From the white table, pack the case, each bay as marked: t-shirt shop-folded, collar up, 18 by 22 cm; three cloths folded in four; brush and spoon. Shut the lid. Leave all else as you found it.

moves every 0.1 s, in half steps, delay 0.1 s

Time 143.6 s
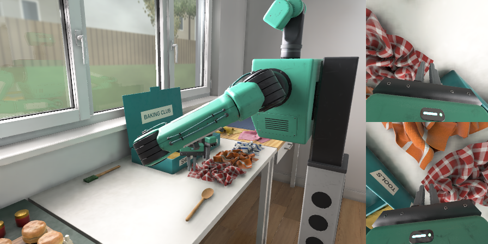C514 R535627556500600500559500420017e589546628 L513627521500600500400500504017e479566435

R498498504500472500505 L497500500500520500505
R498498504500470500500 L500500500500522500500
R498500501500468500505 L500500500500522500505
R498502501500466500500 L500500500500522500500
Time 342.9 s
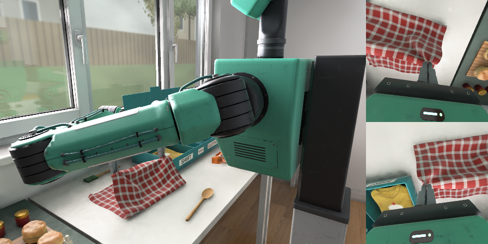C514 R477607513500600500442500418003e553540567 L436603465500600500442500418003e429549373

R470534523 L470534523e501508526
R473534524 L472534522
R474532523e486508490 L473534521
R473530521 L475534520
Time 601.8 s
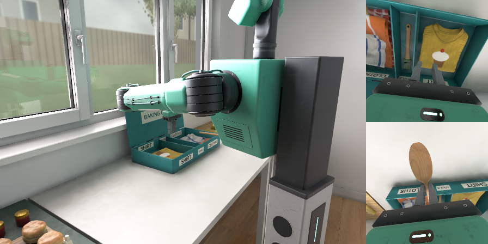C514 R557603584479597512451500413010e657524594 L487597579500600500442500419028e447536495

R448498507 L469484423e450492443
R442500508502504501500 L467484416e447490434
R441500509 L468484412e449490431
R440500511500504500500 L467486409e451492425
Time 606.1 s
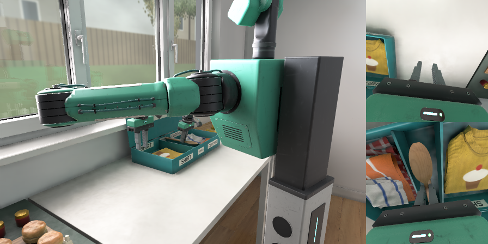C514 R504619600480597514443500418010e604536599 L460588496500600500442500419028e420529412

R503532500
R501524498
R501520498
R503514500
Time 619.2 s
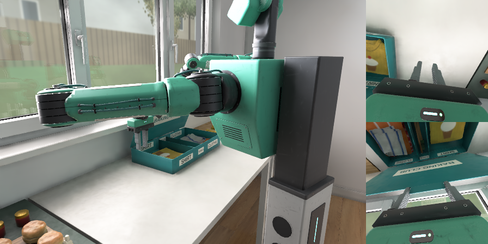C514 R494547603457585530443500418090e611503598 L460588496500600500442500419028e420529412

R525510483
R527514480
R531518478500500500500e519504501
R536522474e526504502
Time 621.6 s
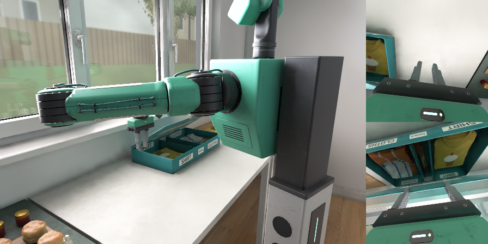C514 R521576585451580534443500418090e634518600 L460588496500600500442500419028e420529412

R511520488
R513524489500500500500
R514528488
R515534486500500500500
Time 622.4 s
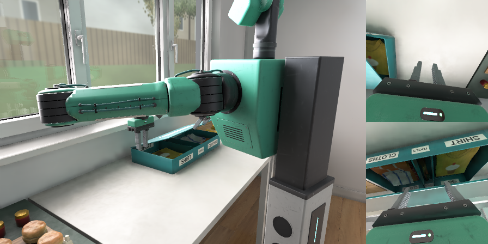C514 R527591581449579535443500418090e638526599 L460588496500600500442500419028e420529412

R514548488500500500500
R511546488500500500500
R510544490500500500500
R509540491500500500500
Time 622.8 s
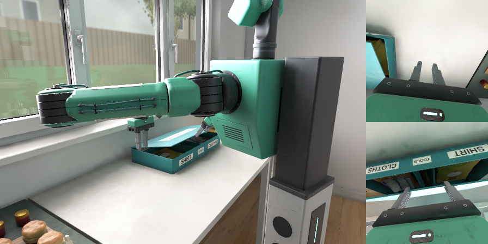C514 R529600579448578536443500418090e639532599 L460588496500600500442500419028e420529412

R508536493
R505530494498500499500e491512499
R505526494
R504524495
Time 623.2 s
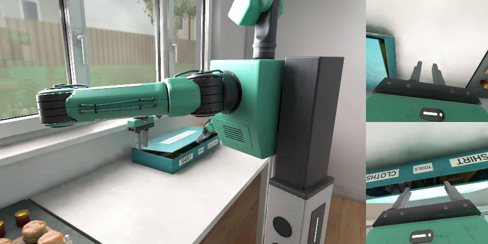C514 R530607578446576537443500418090e639538598 L460588496500600500442500419028e420529412

R504520495498500496500
R502512497
hold
hold
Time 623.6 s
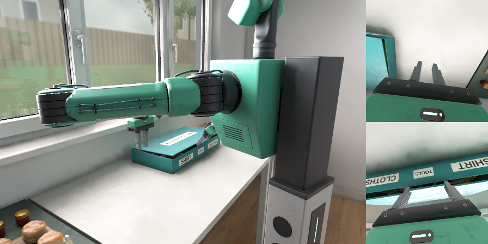C514 R531610578447576537443500418090e639540597 L460588496500600500442500419028e420529412

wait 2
R502502497
R502504497
R502504497
R502506497
R502506497
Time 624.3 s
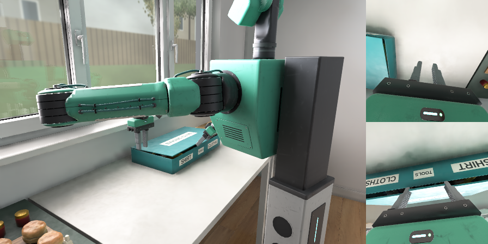C514 R531611578447576537443500418090e639540597 L460588496500600500442500419028e420529412

R502508497498500499500
R502510497
R502512497
R501498498500500500500
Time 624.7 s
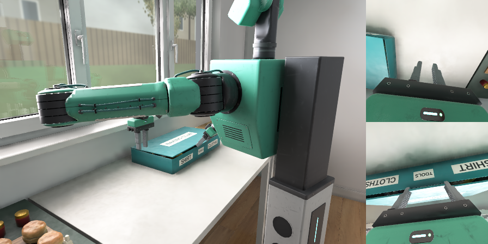C514 R531612578446576537443500418090e639541597 L460588496500600500442500419028e420529412

hold
hold
hold
hold
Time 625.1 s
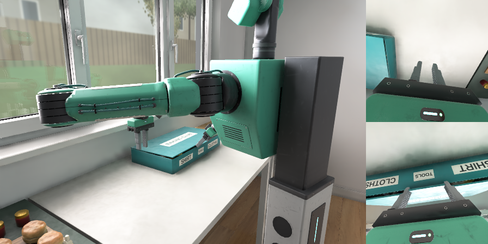C514 R531613578446576537443500418090e639541597 L460588496500600500442500419028e420529412

hold
R501496498498500499500
R502498497
R502500497
R502504497
R502508497
R502512497
R502514497
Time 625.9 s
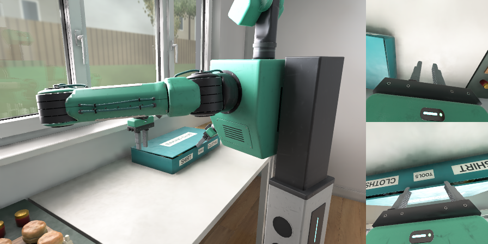C514 R531613578446575537443500418090e640542597 L460588496500600500442500419028e420529412

R502516497
R502516497
R502514497
R502512497
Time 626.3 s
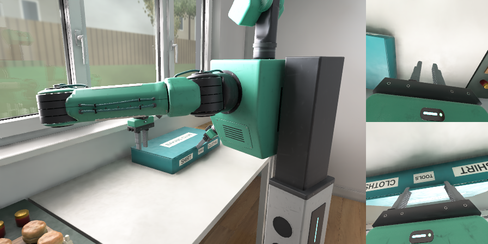C514 R531615578445575537443500418090e640543597 L460588496500600500442500419028e420529412

hold
R502512497500500497500
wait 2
R502510497500500497510 L501496496500500500503
R502508497500500497520 L502494494500500500507
L503490492
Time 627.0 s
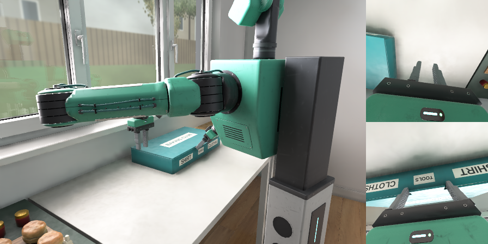C514 R531616578446576537443500418110e639544597 L460588495500600500442500419035e420529411

R502494497 L503490490500500500506
R505492496 L504490488
R508492496 L504490488500500500506
R514484491 L504488488
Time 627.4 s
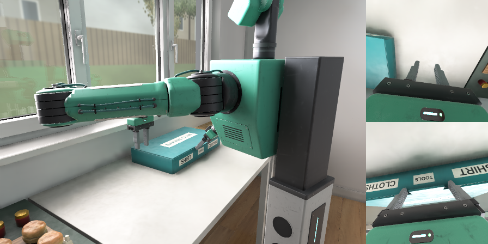C514 R531615577446576537443500418110e640543597 L460586493500600500442500419047e420528409

R522474484 L505488486500500500508
R526468482497500498500e513478499 L503486485
R523466485495500494500e510470503 L503484482500500500509
R523460492493500490500e510464503 L503482482
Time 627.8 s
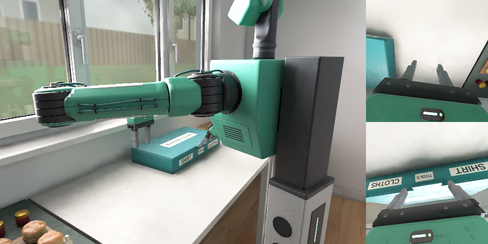C514 R536609574448578536443500418110e643539597 L461583490500600500442500419064e421527406

R528456496491500486500e513456502 L505482484500500500510
R533450499489500485500e522448501 L504482481
R538444503489502482500 L504482481500500500509
R539442508489502482500 L505482479
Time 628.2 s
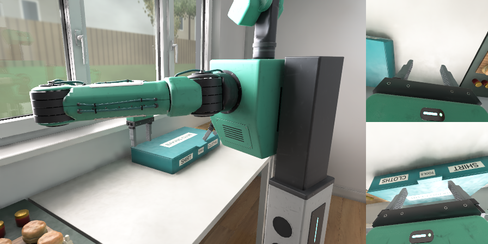C514 R543598574458586530443500418110e648528597 L461580486500600500442500419083e422526402

R538442513487500481500 L504482481500500500508
R537446514487500481500 L503484482
R535450516489502482500 L505484484500500500507
R533454519487502483500 L503484485
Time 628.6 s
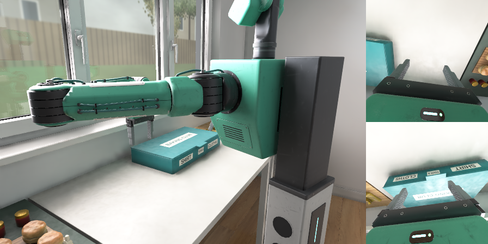C514 R550586577471593522442501418110e654519595 L462576482500600500442500419098e423524398

R532456521489502485500 L503486485500500500505
R529462518489500487500e519474491 L504488488
R527468517491500489500 L504490488500500500504
R523474517493502490500 L503490490
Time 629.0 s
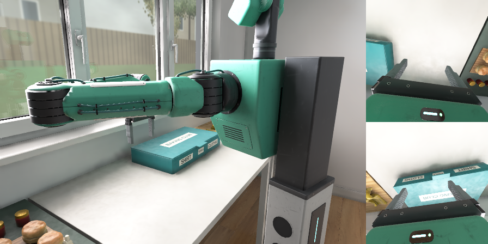C514 R557578582480597514442500418110e659514592 L462574480500600500442500419107e424524395

R521476515494502491500 L501490491499500502503
R519480514494500491500 L501492491
R516484512495500494500 L503494492500500500500
R508490506
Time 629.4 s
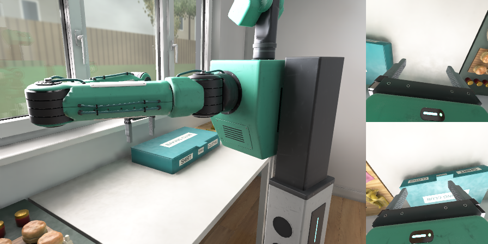C514 R560574585486599509442500419110e661513591 L462572478500600500442500419110e424524394

hold
R501498498
L501498498
hold
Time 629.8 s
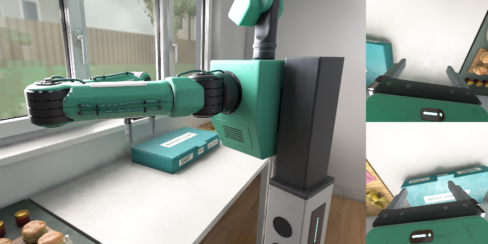C514 R561573586487599509442500419110e661513591 L462572478500600500442500419110e424524394

hold
hold
hold
hold
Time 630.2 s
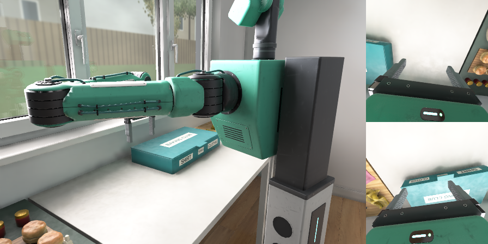C514 R561573586487599509442500419110e661513591 L462572478500600500442500419110e424524394

done
